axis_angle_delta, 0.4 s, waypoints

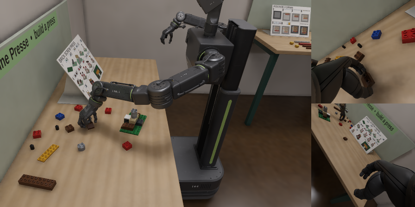R 201 -481 202, 0 0 -100, 95 32 0, 34, tips 13 16 105, 20 62 105, 6 63 105, -8 34 55, -18 32 50. L 643 256 23, -13 -6 -99, -89 -43 14, 44, tips 12 -11 104, 20 -68 106, 5 -68 105, -8 -34 55, -18 -33 50. Base. Camera 427 1118 737, -10 -82 -56, -100 6 8

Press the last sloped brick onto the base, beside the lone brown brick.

right position: 0.0 0.0 0.0; rotation: -0.32 0.60 0.74 0.6; gripper: 3.4; thumb: 0.0 0.0 0.0; index: 0.0 0.0 0.0; ring: 0.0 0.0 0.0; little: 0.0 0.0 0.0
left position: 0.0 0.0 -0.4; rotation: 0.14 -0.98 0.16 0.2; gripper: 4.1; thumb: 0.0 -0.3 0.0; index: 0.0 0.2 0.0; middle: 0.0 0.2 0.0; ring: 0.0 0.1 -0.1; little: 0.0 0.0 0.0
base: 0.0 0.0 0.0
